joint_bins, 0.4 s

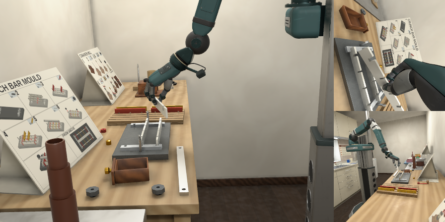R joints -93 62 99 -27 -37, 38 609 146, 35 25 -90, -53 85 3, 0, tips 15 40 124, 21 56 126, 5 56 125. Torso joints 869. Base. Camera -1052 287 412, 93 25 -26, 25 -97 -5

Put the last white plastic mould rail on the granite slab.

128 128 128 128 128 0 128 128 128 128 128 128 128 128 128 128 50 133 103
